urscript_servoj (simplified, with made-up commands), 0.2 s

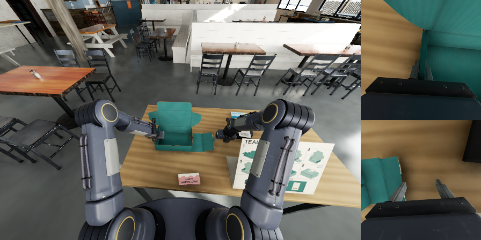R joints 5 45 -13 94 -5 27 -8, 535 -280 34, 20 10 -97, -4 -99 -11, 78. L joints -3 52 -1 99 -83 16 75, 575 161 20, 44 -2 -90, -4 -100 1, 9. Torso joints 509. Base. Head 0 46. Camera 51 -1 744, 70 0 -72, 0 -100 0
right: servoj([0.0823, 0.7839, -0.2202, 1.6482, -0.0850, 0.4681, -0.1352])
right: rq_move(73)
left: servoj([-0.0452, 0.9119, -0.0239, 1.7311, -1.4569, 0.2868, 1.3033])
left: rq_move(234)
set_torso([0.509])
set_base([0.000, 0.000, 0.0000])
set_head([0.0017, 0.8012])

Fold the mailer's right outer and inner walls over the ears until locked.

right: servoj([0.2438, 0.7695, -0.0356, 1.6168, 0.0021, 0.5467, -0.2764])
right: rq_move(71)
left: servoj([-0.0836, 0.9408, -0.0841, 1.7196, -1.5702, 0.2454, 1.4378])
left: rq_move(255)
set_torso([0.508])
set_base([0.000, 0.000, 0.0003])
set_head([0.0032, 0.8006])
